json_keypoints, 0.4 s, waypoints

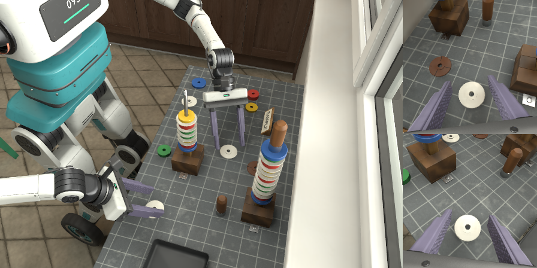R 456 -227 48, 42 49 -77, 76 -64 0, 68. L 571 47 49, 36 -53 -77, -82 -57 0, 67. Base. Camera 763 -587 870, -27 59 -76, 91 42 0
{"right": {"points": [405.9, -285.4, 140.4, 422.3, -198.5, 48.2, 489.5, -255.1, 48.6]}, "left": {"points": [527.5, 110.2, 141.3, 535.2, 22.0, 49.3, 607.0, 71.9, 49.0]}, "base": [0.0, 0.0, 0.000]}

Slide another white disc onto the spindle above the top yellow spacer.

{"right": {"points": [405.9, -285.5, 140.3, 422.3, -198.5, 48.1, 489.5, -255.1, 48.6]}, "left": {"points": [527.5, 111.2, 110.6, 535.2, 23.0, 18.5, 607.0, 72.8, 18.3]}}
